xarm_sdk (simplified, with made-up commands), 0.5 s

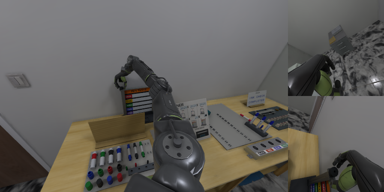R 496 -657 328, 0 -1 -100, 100 5 0, 39, tips 15 20 124, 24 73 125, 6 74 125, -10 40 66, -21 39 60. L 520 566 351, -2 -3 -100, -66 -75 4, 19, tips 17 -23 106, 17 -71 108, 6 -44 74, -10 -40 66, -21 -39 60. Base. Head -66 31. Camera 59 -83 677, 34 -78 -52, -92 -40 0
right.set_servo_cartesian([496.4, -656.6, 328.2, 180.0, 0.4, 92.8])
right.set_gripper_position(341)
right.move_thumb(14.7, 19.8, 123.9)
right.move_index(24.1, 73.1, 125.4)
right.move_middle(5.8, 73.7, 125.0)
right.move_ring(-10.1, 40.2, 65.9)
right.move_little(-21.1, 38.9, 59.7)
left.set_servo_cartesian([520.2, 565.7, 351.3, 177.9, 0.0, -41.0])
left.set_gripper_position(172)
left.move_thumb(16.8, -23.0, 106.2)
left.move_index(16.9, -71.1, 107.6)
left.move_middle(6.4, -43.7, 73.9)
left.move_ring(-9.8, -40.1, 65.7)
left.move_little(-21.4, -38.6, 59.7)
base.move(0.0, 0.0, 0.0)
head.move(-66.3, 31.4)

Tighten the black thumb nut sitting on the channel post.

right.set_servo_cartesian([496.6, -656.5, 327.9, 180.1, 0.4, 92.7])
right.set_gripper_position(64)
right.move_thumb(17.2, 49.8, 116.2)
right.move_index(22.3, 56.7, 122.0)
right.move_middle(5.5, 55.4, 120.8)
right.move_ring(-10.0, 40.2, 62.7)
right.move_little(-21.1, 38.9, 57.7)
left.set_servo_cartesian([520.5, 565.7, 351.2, 177.9, 0.1, -41.0])
left.set_gripper_position(173)
left.move_thumb(16.8, -23.1, 106.1)
left.move_middle(6.5, -43.7, 73.2)
left.move_ring(-9.9, -40.6, 65.1)
left.move_little(-21.2, -38.6, 59.8)
base.move(0.0, 0.1, 0.0)
head.move(-66.2, 31.4)
